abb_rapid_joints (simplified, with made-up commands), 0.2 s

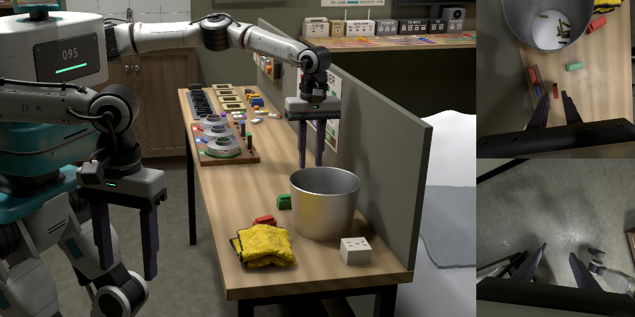R joints 104 47 -108 74 101 -85 -70, 549 -347 128, 0 0 -100, -100 -9 0, 70. L joints 97 25 -113 43 -71 81 -40, 630 289 91, 0 0 -100, -83 -55 0, 30. Torso joints 314. Base. Camera 1042 -943 606, -42 83 -36, 90 45 0
T_ROB_R: MoveAbsJ [103.8,47.2,-107.7,74.2,101.0,-85.4,-69.9], v10, fine, tool0;
T_ROB_R: g_MoveTo 70.0;
T_ROB_L: MoveAbsJ [97.1,24.7,-112.7,43.4,-70.9,81.3,-40.5], v10, fine, tool0;
T_ROB_L: g_MoveTo 30.3;
Set_torso [314.4];
Set_base [0.0,0.0,0.0];

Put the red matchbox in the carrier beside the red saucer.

T_ROB_L: MoveAbsJ [96.9,24.7,-112.7,43.4,-71.0,81.0,-40.7], v20, fine, tool0;
